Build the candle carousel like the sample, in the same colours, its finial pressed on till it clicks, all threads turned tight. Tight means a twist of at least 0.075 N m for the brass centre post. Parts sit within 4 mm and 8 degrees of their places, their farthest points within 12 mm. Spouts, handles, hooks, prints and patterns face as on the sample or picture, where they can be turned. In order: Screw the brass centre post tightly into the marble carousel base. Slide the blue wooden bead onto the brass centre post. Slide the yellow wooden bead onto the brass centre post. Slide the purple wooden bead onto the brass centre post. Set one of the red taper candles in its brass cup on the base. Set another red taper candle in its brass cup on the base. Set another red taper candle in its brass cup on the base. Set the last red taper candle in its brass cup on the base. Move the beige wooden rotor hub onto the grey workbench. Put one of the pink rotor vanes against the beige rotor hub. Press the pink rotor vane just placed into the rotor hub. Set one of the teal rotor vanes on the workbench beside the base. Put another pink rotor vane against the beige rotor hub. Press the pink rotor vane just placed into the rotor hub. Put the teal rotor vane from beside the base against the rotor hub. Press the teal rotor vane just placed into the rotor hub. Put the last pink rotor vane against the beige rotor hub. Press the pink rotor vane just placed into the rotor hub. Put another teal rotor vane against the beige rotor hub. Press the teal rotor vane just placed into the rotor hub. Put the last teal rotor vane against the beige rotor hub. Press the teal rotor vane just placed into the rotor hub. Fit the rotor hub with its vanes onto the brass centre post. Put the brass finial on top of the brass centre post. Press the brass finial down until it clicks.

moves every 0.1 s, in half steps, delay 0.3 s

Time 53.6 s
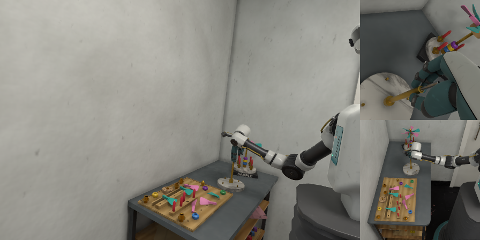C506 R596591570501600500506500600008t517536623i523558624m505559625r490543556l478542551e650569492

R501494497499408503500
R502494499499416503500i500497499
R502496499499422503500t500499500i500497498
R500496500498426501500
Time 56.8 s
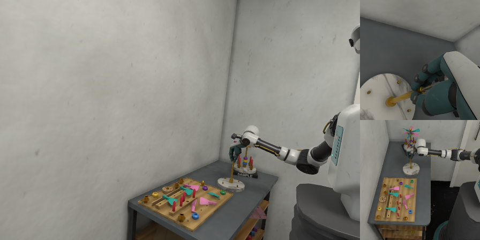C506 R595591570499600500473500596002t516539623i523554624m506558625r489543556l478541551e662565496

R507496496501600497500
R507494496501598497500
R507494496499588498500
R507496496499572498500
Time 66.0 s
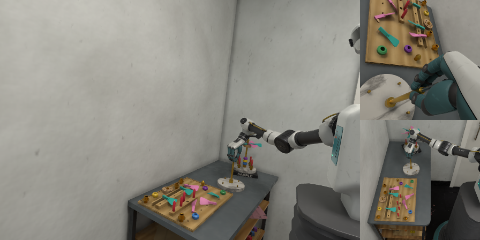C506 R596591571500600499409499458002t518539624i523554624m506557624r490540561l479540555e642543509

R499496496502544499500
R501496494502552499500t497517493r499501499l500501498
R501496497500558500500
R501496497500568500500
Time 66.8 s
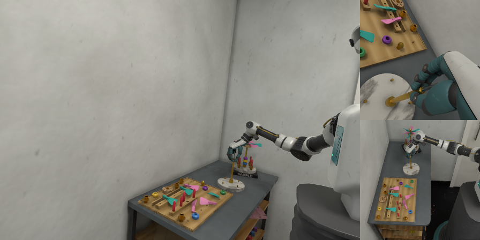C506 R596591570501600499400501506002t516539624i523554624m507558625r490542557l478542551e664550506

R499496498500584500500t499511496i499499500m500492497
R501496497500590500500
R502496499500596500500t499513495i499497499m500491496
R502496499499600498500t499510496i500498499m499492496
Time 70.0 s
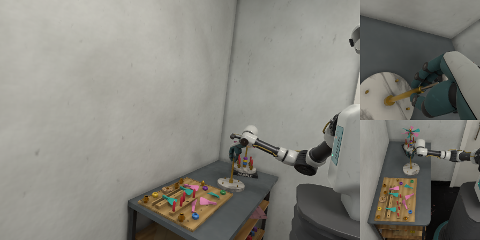C506 R596591570501600500459500591007t516537623i524558624m506559625r490543556l478542551e666563497

R499494498498422501500t500499500
R499496498498424501500i499498500
R499496498500422500500i500500501
R501496497501428502500t499498501i500501502m500501500r500497510l501497509
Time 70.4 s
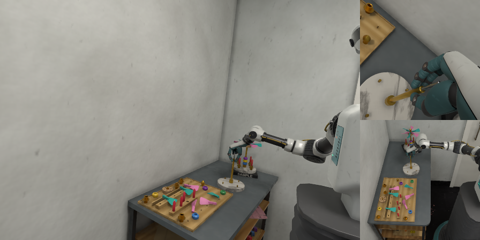C506 R596591570501600500412500548006t516537624i524557623m506560625r490543556l478542551e674550503

R501496497501438502500t499501500i500504501m500499499
R501496497500444500500t500509497i499500499m500495498r500499506l501498506
R501496497502446499500t501518494i499494498m500491497r500501498l500501499
R498494494502460499500t502519493i499492498m499491497r500500497l501500497
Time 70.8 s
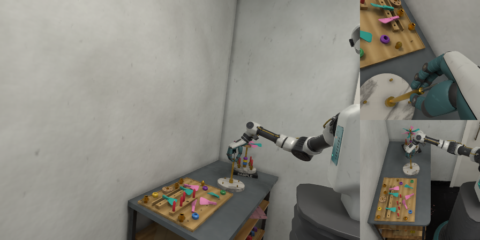C506 R596591570500600500400500496008t516536624i524557624m506560625r490542558l478541552e661550506

R497494492502480499500t501517494r500500497l501500497
Rt500517493i499496498r500500497l501501498
Rl500500498
Rr500500497l500500498
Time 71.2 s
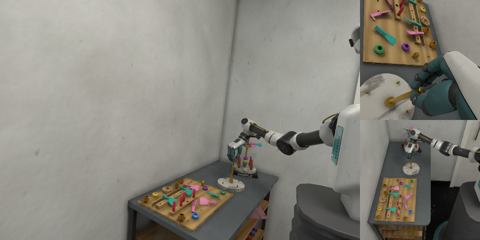C506 R596591571500600500408500461003t517538624i523555624m506557624r490541562l479540557e644544508

R499496496500514500500i499497499r500501497l500500498
R499496496500536500500
R499494496502550499500
R499494496502554499500t499517494r499501499l500501499
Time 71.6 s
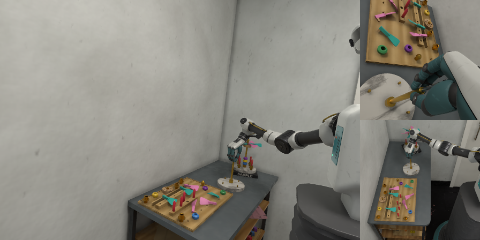C506 R596591571500600500409500458002t516538623i523555623m505556624r490540559l479540554e642543508

R499496496501562502500
R499496496501572502500
R499496496500576500500t499516493m501492496r500501499l500501499
R498496497500576500500
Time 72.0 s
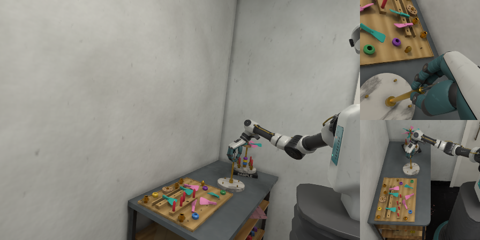C506 R596591571501600500401501487002t516539623i523555624m505557625r490541557l479540552e657549507

R498496497501578502500t500516493i499494498m500489495r500501499
R498496497501580502500
R498496497498586501500
R499496498498592501500
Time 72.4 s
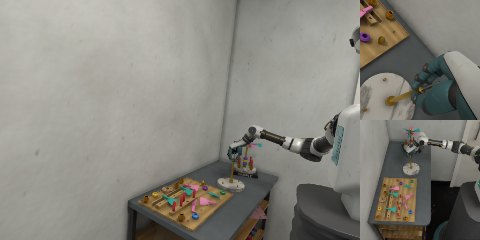C506 R596591570501600500408501540003t515539623i523555624m506558625r490542556l478542551e673550504

R502496499500600500500
R502496499501604497500
R502496499501604497500
R503496498499604498500
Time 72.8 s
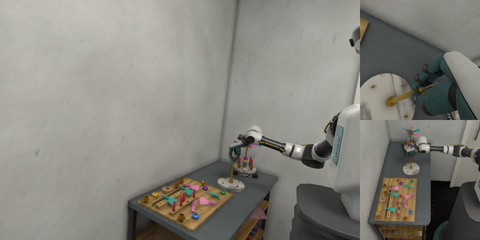C506 R596591570499600500447500585002t515539623i523555624m506558625r490543556l478542551e671559499

R503496498499602498500
R505496497501600497500
R505494497501602497500
R507494496501596497500
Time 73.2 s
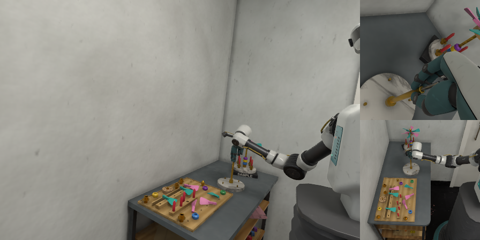C506 R595591570499600500520501598002t515539623i523555624m506558625r490543556l478542551e645570492

R507494496499582498500
R506494494500566500500
R507496496500558500500t500516494i499495498m500490495
R506496494500546500500t500508498i499498499m500495498
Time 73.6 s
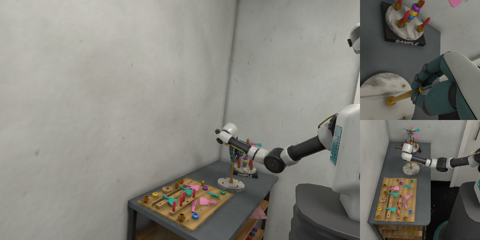C506 R595591571500600500580500560002t515539623i523555624m506557625r490543556l478542551e622562491

R506494494500526500500t500499500i500501500m500501500
R506496494500498500500t500498500i500502500m500502500
R507496496500468500500m500502500
R508496495500450500500
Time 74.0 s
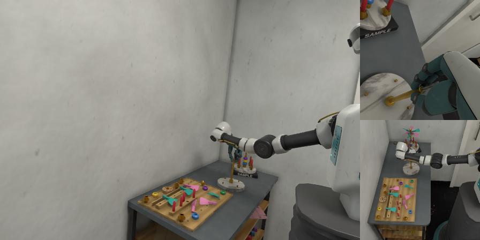C506 R595591571500600500598500522002t516539624i523555624m506557625r490543556l478542551e610547494

R507498496500442500500
R503498498498432501500
R503498498498416501500
R503498498501406502500t499501499
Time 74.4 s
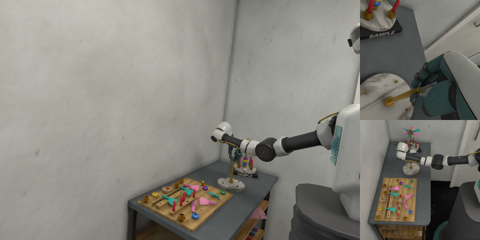C506 R595591570500600500593500536008t516536624i524558624m506559625r490543556l478542551e615554492

R502498496501398502500t499502499i499498499
R501496497500396500500
R501496497500396500500i499497499
R501496497501396502500
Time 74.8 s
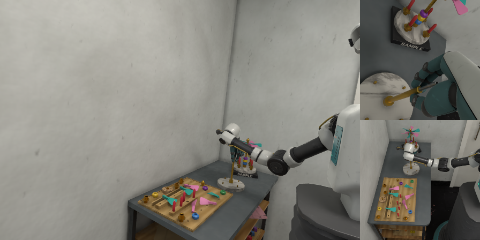C506 R596591570500600500558500581009t516536624i524558624m506560625r490543556l478542551e631567490

R499496496499396503500
R499496496498400501500i500496499
R501494497498404501500
R501494497499408503500
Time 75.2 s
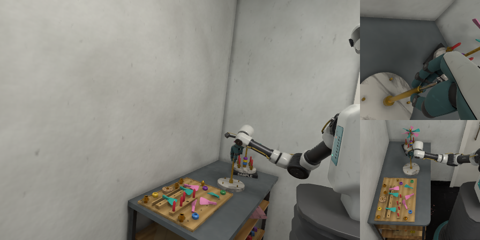C506 R596591570501600500486500599008t515536623i523559624m506560625r490543556l478542551e657567494

R500494500499416503500t500499500i499497499
R500494500499420503500
R500494500498424501500m500499499
R500496500498424501500
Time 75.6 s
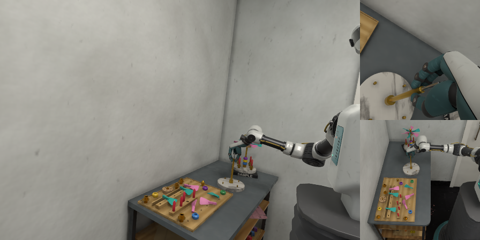C506 R596591570501600500425501566006t515537623i524557624m506560625r490543556l478542551e674553502

R500496500500426500500t500501501i501499501m500499500r500497510l501497509
R501496497501432502500t500499501i501504501m500501500
R499496496501440502500t500504499i500501500m500498499r500499508l501498506
R501496497500446500500t501511496i499498499m500495498r500501499l500501499
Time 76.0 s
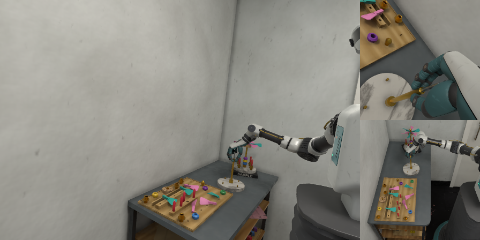C506 R596591570501600499401501515007t515536623i523556624m506560625r490543556l478542551e667550505

R499496496502452499500t502517493i498493497m500492496r500500497l501500497
R497496492502470499500i499494498m500493497r500500497l501500497
Rt500515494i499494498m500493497r500500497l501501498
Rl500500498
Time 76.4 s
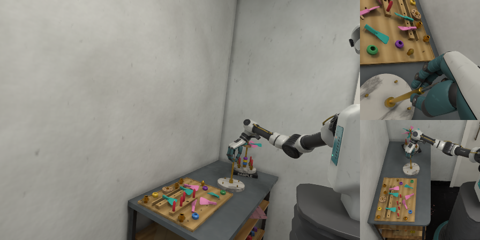C506 R596591571500600499404500471006t516537623i523557624m506559624r490540565l479539558e649547508

Rr500500497l500500498
R499494496500506500500t499516494i499496499r500501497l500500498
R499494496500524500500l500501498
R499496496502544499500
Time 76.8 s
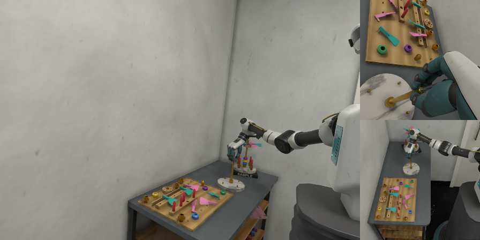C506 R596591571500600500409500458003t517538623i523555624m506557624r490541561l479540555e642543508

R501496494502552499500r500501498l500501498
R501496494500558500500
R501496497500566500500
R499496496501574502500r499501499l500501499
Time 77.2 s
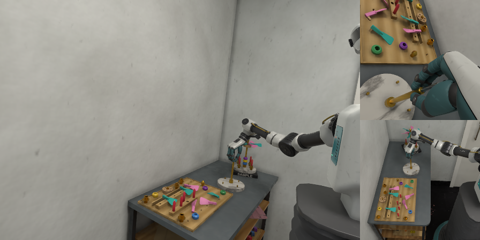C506 R596591571500600499404500473003t516538623i523555624m506557624r490541558l479540553e650547508

R499496496501576502500
R499496496500576500500
R498496497500578500500
R498496497500582500500
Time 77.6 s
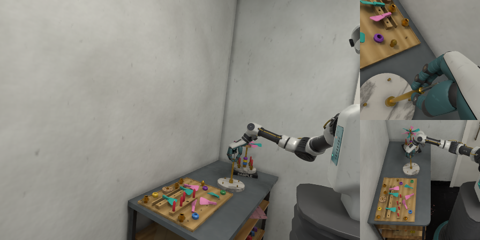C506 R596591570500600500402500520003t515538623i523555624m506558624r490542556l478541551e669550505

R501496497500590500500
R502496499500596500500t502515494i500494498m499490496
R502496499500602500500
R502496499499604498500
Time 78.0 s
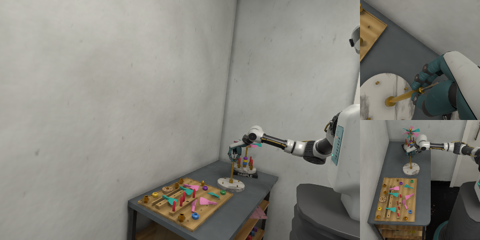C506 R596591570500600500428500569003t515539623i523555624m506559624r489543556l478542551e674554501

R502494499501602497500
R502494499501602497500
R503496498501604497500
R503494498501602497500
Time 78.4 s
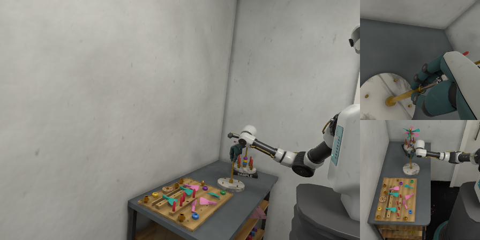C506 R596591570499600499492501600002t515539623i524555624m506557624r489543556l478542551e656568494

R505494497501600497500
R505494497502588499500
R507494496502572499500
R507494496500562500500
